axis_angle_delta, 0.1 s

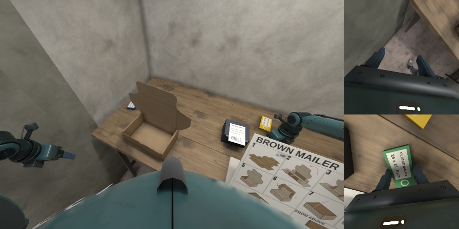R 445 -510 17, 0 1 -100, 19 -98 -1, 55. L 331 453 123, 27 2 -96, 7 -100 -1, 85. Base. Head 0 48. Camera 108 0 629, 67 0 -74, 0 -100 0

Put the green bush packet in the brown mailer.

right position: 0.1 0.0 1.9; rotation: -0.38 -0.73 -0.57 0.1; gripper: 4.4
left position: 0.0 0.0 0.0
head: -0.1 0.0
